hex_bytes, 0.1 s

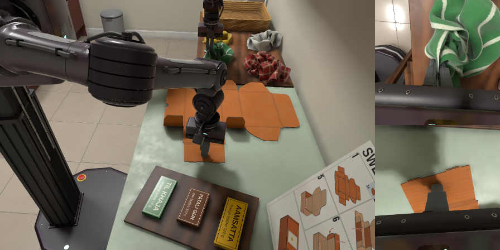R 62 626 554, 1 100 1, -97 1 22, 0. L 111 588 1158, 0 100 -2, 100 -1 -7, 4. Base. Camera 641, 1 68 74, 100 -1 0

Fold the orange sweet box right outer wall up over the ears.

7D07EF7728058017F3DD178A80A8168007C4819FFF7FF7FF802
